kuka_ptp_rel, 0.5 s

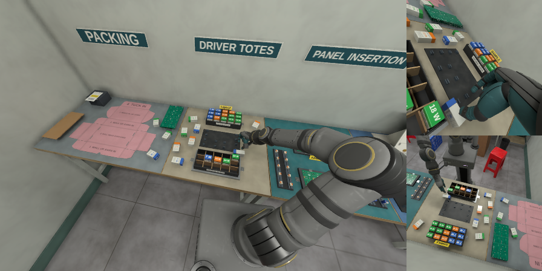R joints 58 31 54 123 1 9 -33, 475 14 127, -5 11 -99, 94 33 -1, 21, tips 13 16 104, 13 63 105, 5 36 62. Torso joints 540. Base. Camera 15 167 752, 62 7 -78, 12 -99 0

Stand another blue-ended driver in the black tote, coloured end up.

PTP_REL {A1 -5.19, A2 10.71, A3 -9.40, A4 -0.21, A5 3.51, A6 -14.82, A7 5.09}
GRIP(21.6)
